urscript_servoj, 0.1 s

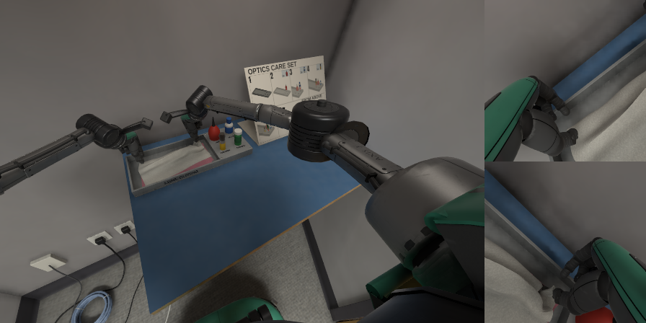R joints 85 16 -88 50 -117 50 -153, 708 -87 53, 1 -7 -100, 97 25 -1, 8, tips 15 30 124, 16 64 125, 6 44 74, -10 41 66, -21 39 60. L joints 78 26 -82 65 52 -53 51, 679 109 35, -1 -9 -100, -100 -1 1, 12, tips 15 -28 124, 15 -65 125, 6 -44 74, -10 -40 66, -22 -39 59. Torso joints 259. Base. Head -23 40. Camera 126 -32 494, 63 -29 -71, -38 -92 4
servoj([1.4795, 0.2747, -1.5432, 0.8682, -2.0434, 0.8675, -2.6720]) # right
rq_move(234) # right
set_thumb([0.015, 0.030, 0.124]) # right
set_index([0.016, 0.064, 0.125]) # right
set_middle([0.006, 0.044, 0.074]) # right
set_ring([-0.010, 0.041, 0.066]) # right
set_little([-0.021, 0.039, 0.060]) # right
servoj([1.3672, 0.4500, -1.4374, 1.1340, 0.9018, -0.9298, 0.8820]) # left
rq_move(224) # left
set_thumb([0.015, -0.028, 0.124]) # left
set_index([0.015, -0.065, 0.125]) # left
set_middle([0.006, -0.044, 0.074]) # left
set_ring([-0.010, -0.040, 0.066]) # left
set_little([-0.022, -0.039, 0.059]) # left
set_torso([0.259])
set_base([0.000, 0.000, 0.0000])
set_head([-0.3934, 0.6957])

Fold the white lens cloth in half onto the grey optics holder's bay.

servoj([1.5148, 0.2983, -1.5367, 0.9195, -2.0357, 0.9118, -2.6582]) # right
rq_move(233) # right
set_thumb([0.015, 0.030, 0.125]) # right
set_index([0.015, 0.064, 0.125]) # right
set_middle([0.006, 0.043, 0.074]) # right
set_ring([-0.010, 0.040, 0.066]) # right
servoj([1.3981, 0.4608, -1.4287, 1.1562, 0.9209, -0.9632, 0.8744]) # left
rq_move(223) # left
set_thumb([0.015, -0.028, 0.125]) # left
set_index([0.015, -0.066, 0.125]) # left
set_little([-0.021, -0.039, 0.060]) # left
set_base([0.000, 0.000, 0.0004])
set_head([-0.3909, 0.6943])
